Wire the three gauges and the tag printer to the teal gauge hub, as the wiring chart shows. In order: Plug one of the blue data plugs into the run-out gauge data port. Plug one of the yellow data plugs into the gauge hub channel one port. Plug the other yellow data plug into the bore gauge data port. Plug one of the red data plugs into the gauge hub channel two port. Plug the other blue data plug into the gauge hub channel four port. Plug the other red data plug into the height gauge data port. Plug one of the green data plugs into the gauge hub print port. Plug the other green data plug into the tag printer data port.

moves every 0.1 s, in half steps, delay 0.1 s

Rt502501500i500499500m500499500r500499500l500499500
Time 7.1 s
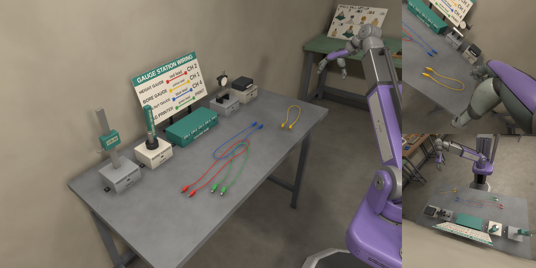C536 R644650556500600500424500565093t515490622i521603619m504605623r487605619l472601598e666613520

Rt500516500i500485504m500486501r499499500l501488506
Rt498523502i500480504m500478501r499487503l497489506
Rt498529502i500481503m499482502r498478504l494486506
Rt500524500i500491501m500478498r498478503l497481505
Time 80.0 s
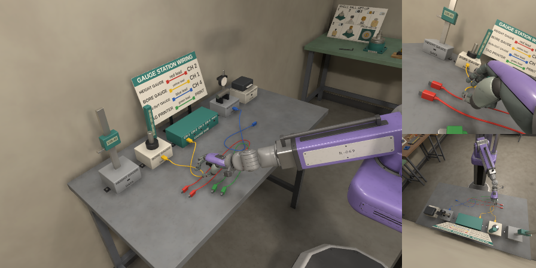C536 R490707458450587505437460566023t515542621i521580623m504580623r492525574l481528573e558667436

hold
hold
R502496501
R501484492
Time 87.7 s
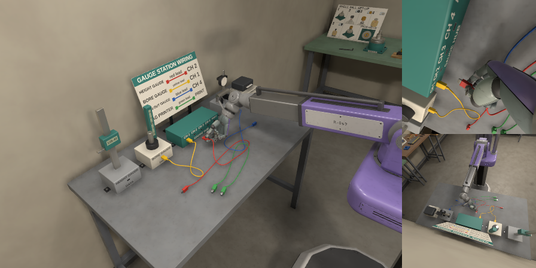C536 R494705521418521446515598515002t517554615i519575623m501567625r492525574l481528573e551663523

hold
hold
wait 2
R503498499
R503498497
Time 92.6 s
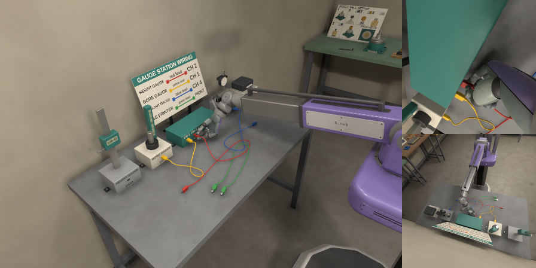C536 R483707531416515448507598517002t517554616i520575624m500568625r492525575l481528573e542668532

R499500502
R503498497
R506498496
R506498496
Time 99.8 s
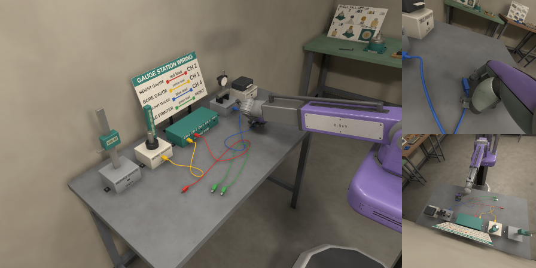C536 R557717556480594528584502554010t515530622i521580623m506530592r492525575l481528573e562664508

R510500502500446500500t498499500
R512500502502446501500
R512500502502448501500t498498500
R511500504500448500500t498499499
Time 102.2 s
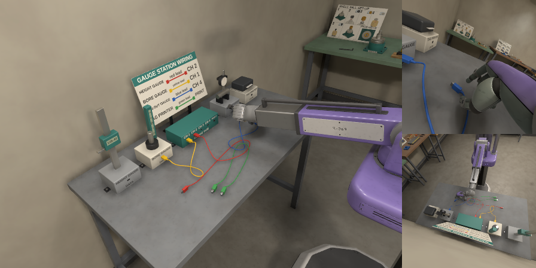C536 R557709555510591540580468552011t515530622i521580623m506530592r492525575l481528573e553666501

R488506491512544490500
R492504493509534493500
R496502494504520495500
R499500497
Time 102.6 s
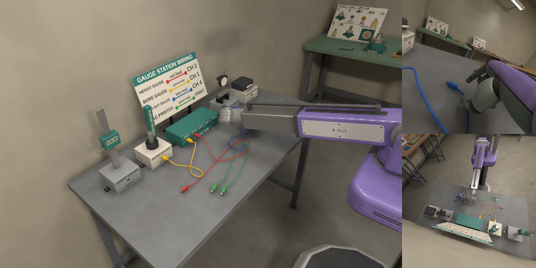C536 R555710553527587542588460525011t515530622i521580623m506530592r492525575l481528573e539671506

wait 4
R502498501
hold
hold
R502500501t502518496i500505499m500507511
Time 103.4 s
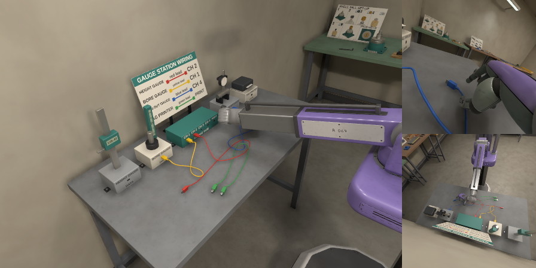C536 R555710553528587541588460524011t515529622i521580623m506530592r492525575l481528573e537672507

Rt504527492i500505500m499513515
Rt503523492m499513514
Rm500516513
Rt500505497m500517511
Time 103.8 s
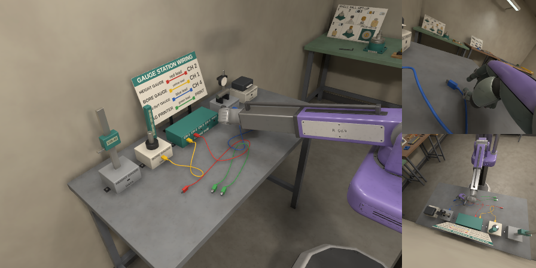C536 R555710553528587541588460524000t519551617i521585623m505541606r492525575l481528573e537672508

Rm500518510
Rm500519509
Rm499520507
Rm499519504
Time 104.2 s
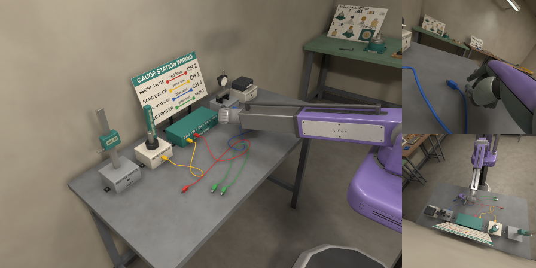C536 R555710553528587541588460524003t519556614i521585623m505563619r492525575l481528573e537672508

Rm499517501
Rm500512500
hold
R504496500499498502500
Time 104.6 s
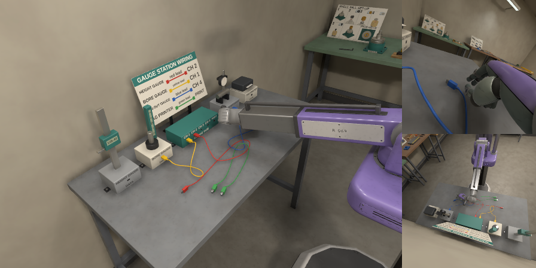C536 R555710553528587541588460524014t519556614i521585623m504585623r492525575l481528573e537672508

R508492501496494505500
R516488504491486512500
R521484506485476518500
R529482507481470523500
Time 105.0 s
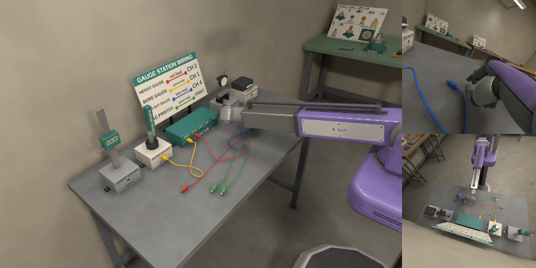C536 R556709553523589540588464529015t519556614i521585623m504588623r492525575l481528573e541669507

R535478509481464527500
R539476510483458528500
R541476511487456529500
R541480511491458529500
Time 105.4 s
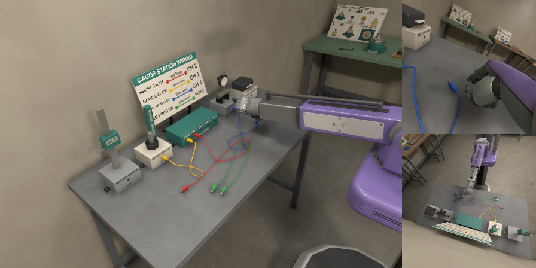C536 R561706555498595530582484554015t519556614i521585623m504588623r492525575l481528573e560658505

R534490511495462524500
R527498508499468519500
R519512505500480511500
R514518503498488506500
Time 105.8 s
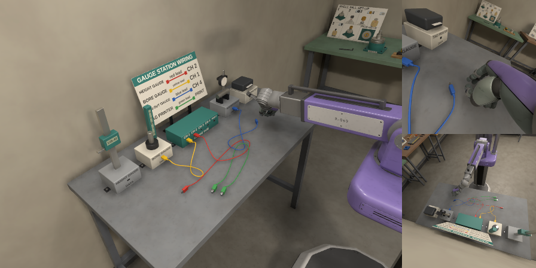C536 R567703557475594522566500575015t519556614i521585623m504588623r492525575l481528573e580653504

R506516502
hold
hold
hold
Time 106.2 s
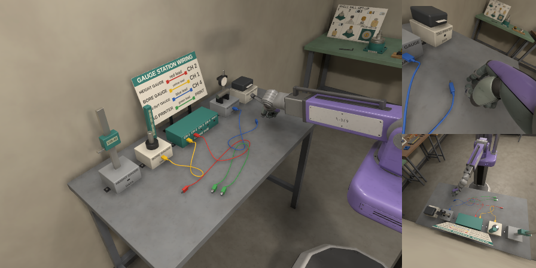C536 R568706557471594519561502579015t519556614i521585623m504588623r492525575l481528573e584655504

Rt496480508i500498500m500486500
Rt496474508m499489503
Ri500498500m500481497
Ri500497500m501480494
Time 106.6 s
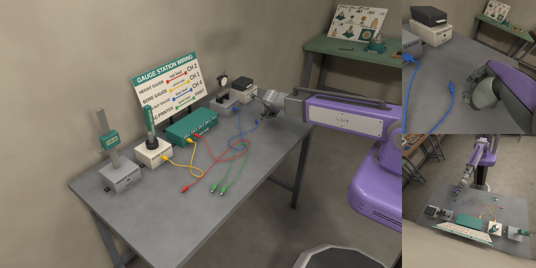C536 R569706557471594520562502579028t515537621i521583623m504577625r492525575l481528573e584655504

Rm501480493
Rm501481491
Rm501482489
Rm501483488
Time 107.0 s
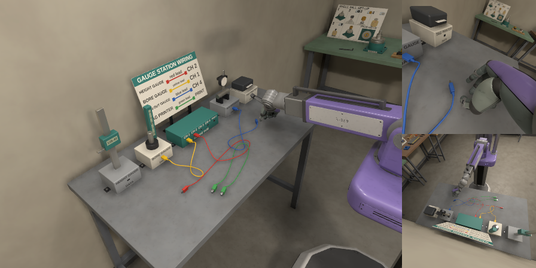C536 R569706557471594520562502579021t515530622i521580623m505551615r492525575l481528573e584655504

Rm501485486
Rm500489487
Rm500493489
Rm500497492
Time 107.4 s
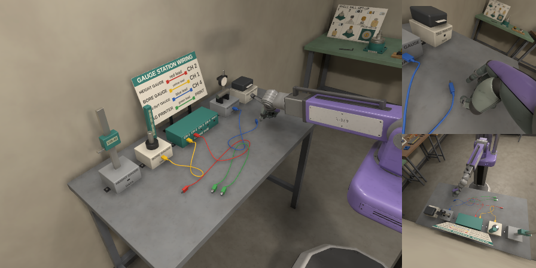C536 R569706557471594520562502579012t515530622i521580623m506533598r492525575l481528573e584655504

R499500502
R488510510
R476522519
R473534520
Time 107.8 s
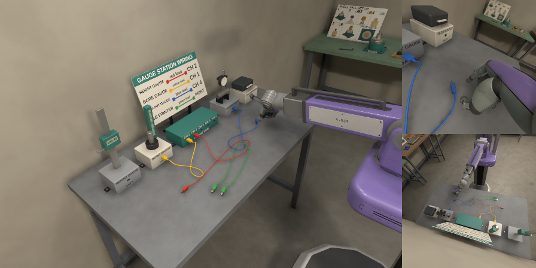C536 R567708558471594520562502579011t515530622i521580623m506531592r492525575l481528573e583656505

R478538518501500498500
R490536509
R499528504500498500500
R506516502500482500500
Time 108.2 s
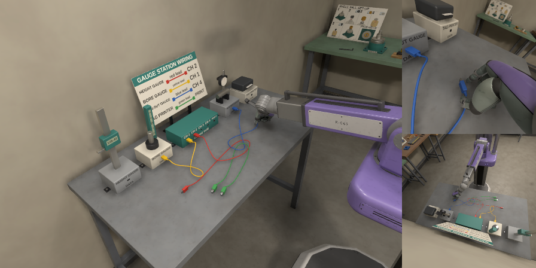C536 R563715562472594520562502579011t515530622i521580623m506531592r492525575l481528573e578662509

R512506502500466500500
R518500504500454500500
R519500507499450502500t498501500
R518500509499446502500t497501501
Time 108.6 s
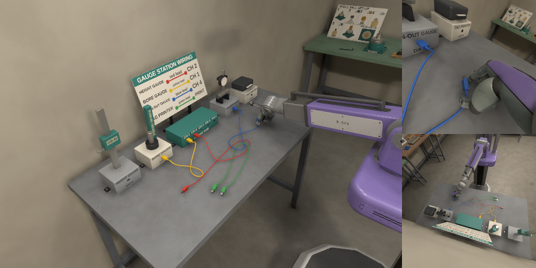C536 R565717562468594512541502591011t517530622i521580623m506531592r492525575l481528573e585664509

R518498509500446500500t495501501
R515498510500446500500t493500500
R514500514500446500500t492499500
R513500516502446501500t493498499
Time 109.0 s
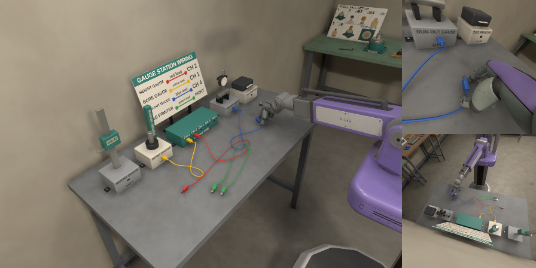C536 R568717563466594499504503600010t514531622i521580623m506531592r492525575l481528573e598663514

R513500516502448501500t494498498
R510500514500452500500t497499498
R507498511502462501500t501500498
R503488503506494500500t505503499
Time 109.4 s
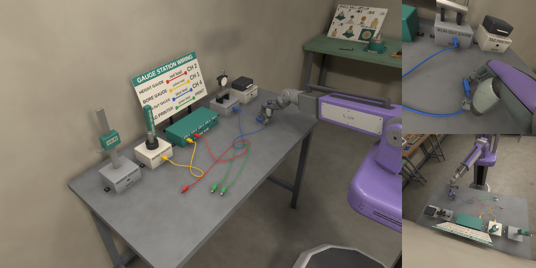C536 R570717566469594487469503595011t511529621i521580623m506531592r492525575l481528573e606664523

R500478496512526496500t505501501
R497474490515544495500t502500502
R497474490517552494500
R495478490517552494500
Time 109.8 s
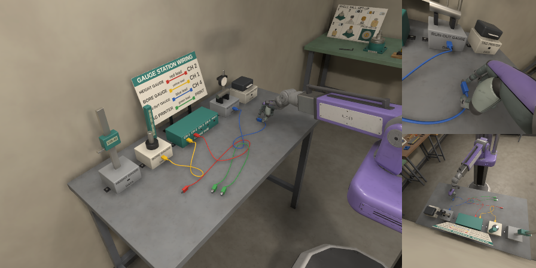C536 R570713566470596500487495599010t515530621i521580623m506531592r492525575l481528573e604662519

R493480491517552494500
R493484491517552494500
R491488490519554494500
R492492488520554493500
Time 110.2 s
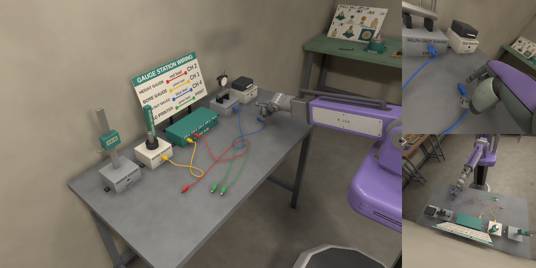C536 R569710565479595521523484596011t515530622i521580623m506531592r492525575l481528573e593661508

R490494488518554492500
R488496487517552494500
R487498484517552494500
R487502482517552494500
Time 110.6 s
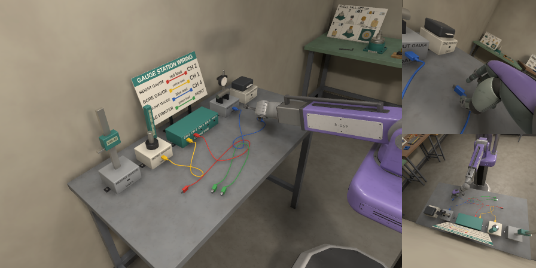C536 R567709562494592538554471579011t515530622i521580623m506531592r492525575l481528573e577664502

R486504482517552494500
R487504484515544495500
R490504488510534495500
R496502492506520496500
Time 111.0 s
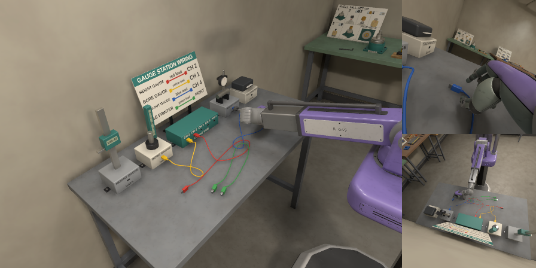C536 R565709559511587547575461554011t515530622i521580623m506531592r492525575l481528573e561670502

hold
hold
hold
Rt502517497i500505500m500506511
Rt504526492m499513515
